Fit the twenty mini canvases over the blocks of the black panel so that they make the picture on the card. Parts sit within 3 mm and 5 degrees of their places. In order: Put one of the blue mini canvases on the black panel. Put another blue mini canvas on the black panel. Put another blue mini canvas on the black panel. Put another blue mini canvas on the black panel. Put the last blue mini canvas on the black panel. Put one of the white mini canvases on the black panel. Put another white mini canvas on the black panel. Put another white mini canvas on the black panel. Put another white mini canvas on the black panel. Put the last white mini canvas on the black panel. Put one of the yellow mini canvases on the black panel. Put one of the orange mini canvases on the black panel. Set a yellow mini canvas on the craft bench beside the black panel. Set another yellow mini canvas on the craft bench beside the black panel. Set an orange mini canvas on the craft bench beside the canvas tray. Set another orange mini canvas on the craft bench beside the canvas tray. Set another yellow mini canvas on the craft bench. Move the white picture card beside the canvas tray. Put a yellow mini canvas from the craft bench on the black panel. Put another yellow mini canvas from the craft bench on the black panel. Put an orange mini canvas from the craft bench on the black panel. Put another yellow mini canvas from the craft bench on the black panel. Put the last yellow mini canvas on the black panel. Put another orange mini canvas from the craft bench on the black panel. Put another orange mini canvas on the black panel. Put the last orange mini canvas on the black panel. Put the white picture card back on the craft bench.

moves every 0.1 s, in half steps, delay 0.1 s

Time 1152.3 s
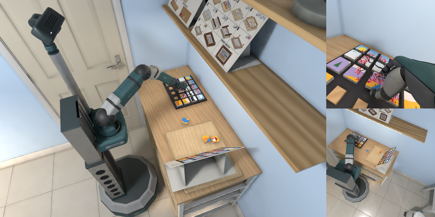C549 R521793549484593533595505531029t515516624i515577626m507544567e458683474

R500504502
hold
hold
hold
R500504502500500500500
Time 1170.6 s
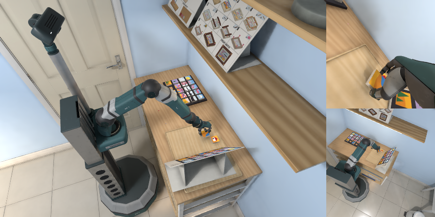C549 R556791434506598483595500533029t515516624i515577625m507544568e474669424

R422500585500482500500
R410500598500478500500
R404500605500476500500
R402502605500474502500
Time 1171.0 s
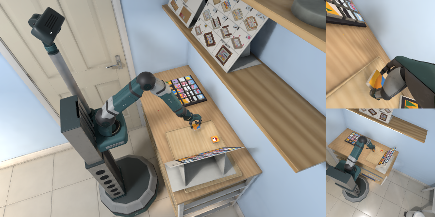C549 R540790451508598484589500545029t515516624i515577625m507544567e468663431

R406506602500474502500
R415514594500476500500
R437538572502484500500
R461558547504494502500
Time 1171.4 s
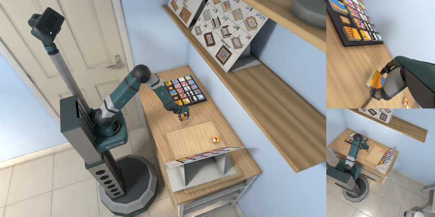C549 R522792470511598486580500560029t515516624i515577625m507544567e462659441

R484556523511512509500
R495538506519530514500
R500516498531548517500
R503504494541562516500
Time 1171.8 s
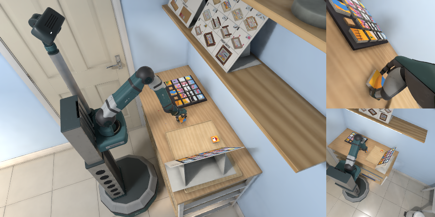C549 R518802474503600494587500550029t515516624i515577625m507544567e466666446

R503500492547566514500
R501502490547564510500
R497502490548558504500
R497504490548554499500
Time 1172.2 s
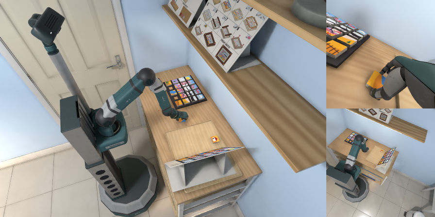C549 R518802474499596527600500506029t515516624i515577625m507544567e467667445

R495506489549548495500
R495506491549542493500
R495506493547536488500
R495506493544528486500
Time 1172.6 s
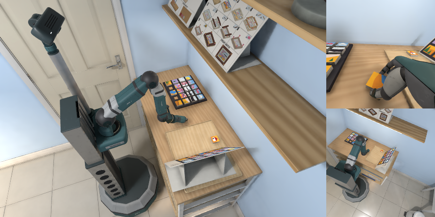C549 R518802473516582556596500473029t515517624i515577625m507544567e471672445

R496506496533520487500t499505500i501494500
R498506498523512490500
R498504498513506495500
hold
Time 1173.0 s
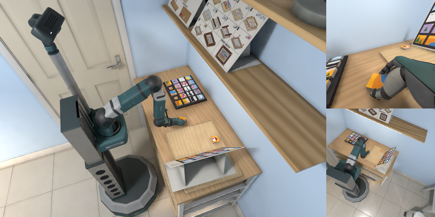C549 R518802473530566569592500461029t514516625i515577625m507544567e475681446

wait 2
Rt500503500i501497500
Rt499500500i500499500
Rt500498500i500502500
Rt500495500i500504500
Rt500495500i500505500
R502500500
Rt499497500
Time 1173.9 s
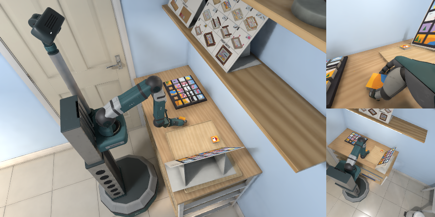C549 R518803473530566569592500460034t515513625i515581626m507544567e476682446

Rt499497500
R500494500
R500482500
R500474500498500500500m500500502
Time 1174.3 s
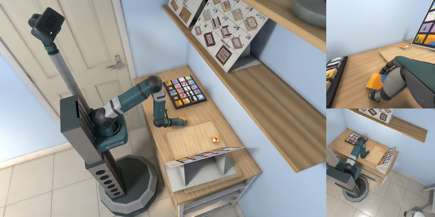C549 R518802473530566569592500460039t515510625i515583626m507544567e476682446

R500468500494498501500t500501500m500500505
R502474502485492507500m500500506
R504484504471484511500
R505492507459474512500m500500503
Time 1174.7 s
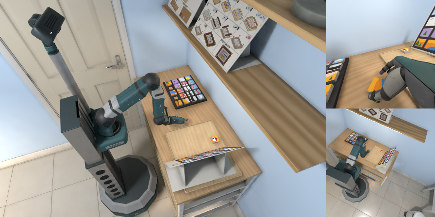C549 R518797473527569567593500462039t514510625i515583626m507544571e472675445

R505494507451464513500
R505494509447456511500
R505494509445448507500
R505494509446440501500
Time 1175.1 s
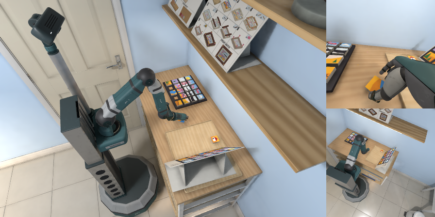C549 R518796473507589544599499485038t515510625i515583626m507544574e467665443

R503496510444434495500
R499498510447428489500
R497498510447424483500
R495498510452424475500t501501500
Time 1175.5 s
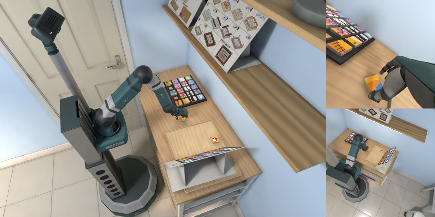C549 R518796474499600507595499531038t515510625i515583626m507544574e464662444

R491502509457426468500
R489504507459432462500
R489504505464438458500
R490504501470448459500
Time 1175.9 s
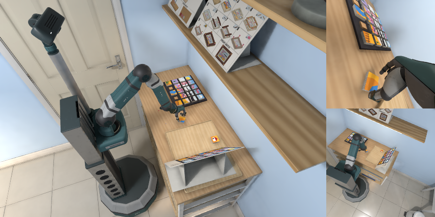C549 R518796474524595480566499575038t515511625i515583626m507544574e462662447

R492504501477460464500
R494508501485474472500
R496514500491486485500
R500522498
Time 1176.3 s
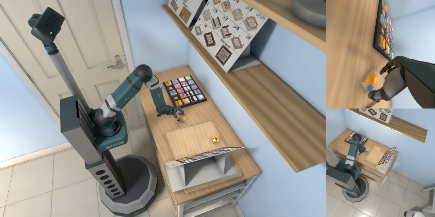C549 R518797474553581476541500591037t515511625i515583626m507544574e464665450

R500528500500500498500
R500526500
R500516500
hold
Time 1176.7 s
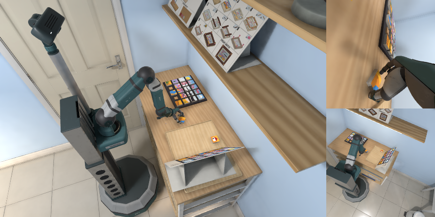C549 R518801474556579476539500592037t515511625i515583626m507544574e466670451

hold
hold
Rt500510500i500490500
Rt500502500i500497500
Rt500502500i500497500
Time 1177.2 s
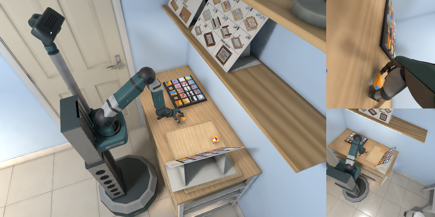C549 R518802474556580476539500592032t515515625i515579626m507544574e467671452

Rt500500499i500497499
Rt500505499i500492499m500500498
Rm500500497
R500500502502502504500t500505500
